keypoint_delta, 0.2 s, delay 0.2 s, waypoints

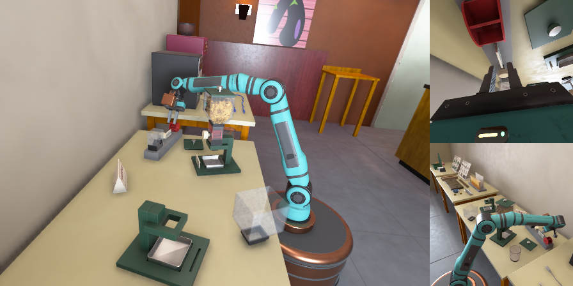R -211 475 1282, -12 85 -52, 98 2 -19, 25. Camera 600, 4 42 91, 100 -9 0

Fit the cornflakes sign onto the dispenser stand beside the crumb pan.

R495512516500498498500497496
